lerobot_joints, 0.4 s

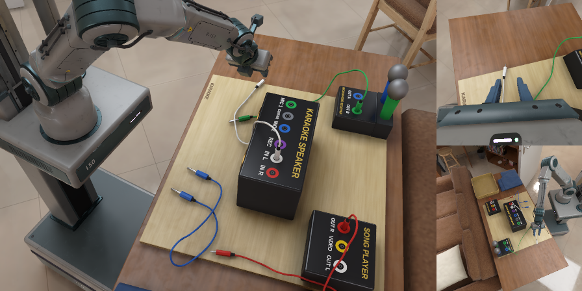R joints 13 42 63 116 -37 20 152, 443 375 108, 8 55 -83, 99 4 12, 34. Torso joints 499. Base. Camera 769 -446 845, -31 55 -77, 87 49 0
{"j1.pos": 13.2, "j2.pos": 41.5, "j3.pos": 62.9, "j4.pos": 116.0, "j5.pos": -36.8, "j6.pos": 19.6, "j7.pos": 152.2, "grip.pos": 31, "t1.pos": 499.3, "forward.pos": 0.0, "left.pos": 0.0, "turn_left.pos": 0.0}

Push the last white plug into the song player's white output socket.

{"j1.pos": 3.4, "j2.pos": 44.6, "j3.pos": 51.2, "j4.pos": 117.4, "j5.pos": -24.9, "j6.pos": 5.4, "j7.pos": 149.7, "grip.pos": 31, "t1.pos": 499.2, "forward.pos": 0.0, "left.pos": 0.0, "turn_left.pos": 0.0}
